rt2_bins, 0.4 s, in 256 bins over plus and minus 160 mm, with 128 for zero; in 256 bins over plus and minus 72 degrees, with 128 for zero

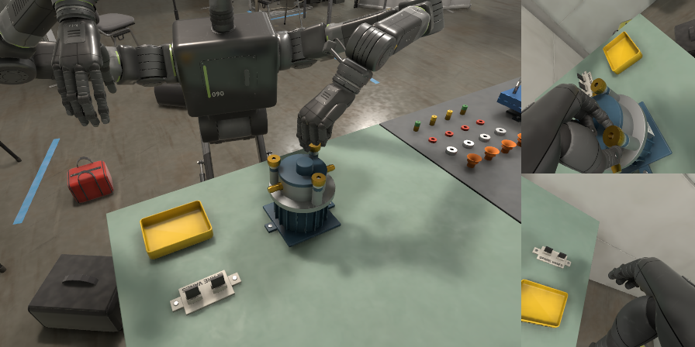R 435 -249 1130, 0 0 -100, 100 0 0, 96, tips 15 -12 123, 21 106 124, 4 106 125, -13 107 122, -28 104 102. L 454 150 979, 0 1 -100, -30 95 1, 12, tips 13 -28 124, 15 -65 126, 6 -44 70, -9 -40 61, -21 -40 56. Base. Camera 1037 -50 1417, -76 10 -65, 17 98 -5

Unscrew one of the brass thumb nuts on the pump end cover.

0 128 128 128 128 128 128 0 128 128 128 128 128 128 128 128 128 128 128 128 128 128 128 128 128 128 128 129 193 255 129 127 128 128 128 128 128 128 125 128 128 126 128 128 126 128 128 128
